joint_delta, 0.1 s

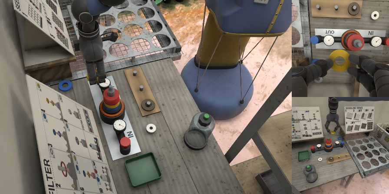R joints -17 136 -6 79 -70 47 78, 630 -820 227, -1 0 -100, 97 25 -1, 32, tips 0 -27 176, 15 27 178, -15 27 178. Torso joints 455. Base. Camera 1249 -737 981, -56 9 -82, 7 100 7

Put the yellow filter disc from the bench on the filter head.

R484509533509500501530485t500508497i500494498m500493498 B500500500
